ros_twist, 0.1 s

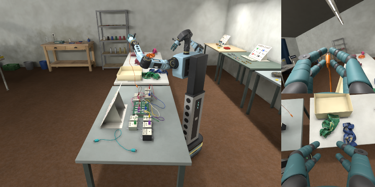R 570 -360 424, 40 40 -83, 71 -71 0, 40, tips 19 -28 131, 19 28 131, -19 28 131, -19 -28 131. L 588 341 656, 90 -31 32, -23 -94 -25, 3, tips 19 10 131, 19 -10 131, -19 -12 132, -19 12 132. Base. Camera -1068 1481 888, 72 -55 -43, -62 -79 -2

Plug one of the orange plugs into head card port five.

right_twist: {linear: {x: 0.000, y: 0.000, z: 0.000}, angular: {x: 0.00, y: 0.00, z: 0.00}}
right_gripper: {position: 0.040}
right_thumb: {thumb_x: 0.000, thumb_y: 0.000, thumb_z: 0.000}
right_index: {index_x: 0.000, index_y: 0.000, index_z: 0.000}
right_middle: {middle_x: 0.000, middle_y: 0.000, middle_z: 0.000}
right_ring: {ring_x: 0.000, ring_y: 0.000, ring_z: 0.000}
left_twist: {linear: {x: -0.002, y: -0.007, z: 0.193}, angular: {x: -0.19, y: 0.72, z: 0.51}}
left_gripper: {position: 0.003}
left_thumb: {thumb_x: 0.000, thumb_y: 0.000, thumb_z: 0.000}
left_index: {index_x: 0.000, index_y: 0.000, index_z: 0.000}
left_middle: {middle_x: 0.000, middle_y: 0.000, middle_z: 0.000}
left_ring: {ring_x: 0.000, ring_y: 0.000, ring_z: 0.000}
cmd_vel: {linear: {x: 0.000, y: 0.000}, angular: {z: 0.00}}
